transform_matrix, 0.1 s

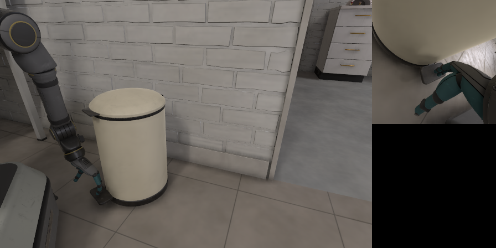R 331 207 70, -26 9 -96, 72 -64 -26, 81, tips 13 -11 103, 18 89 104, 3 90 105. Camera 405 -489 599, 37 83 -43, 91 -41 0
matrix: 0.643 0.721 -0.258 0.331 0.759 -0.644 0.094 0.207 -0.098 -0.257 -0.961 0.070; gripper: 0.081; thumb: 0.013 -0.011 0.103; index: 0.018 0.089 0.104; middle: 0.003 0.090 0.105

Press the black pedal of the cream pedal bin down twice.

matrix: 0.643 0.721 -0.258 0.331 0.760 -0.644 0.094 0.206 -0.098 -0.257 -0.961 0.058; thumb: 0.013 -0.010 0.103; middle: 0.004 0.089 0.105
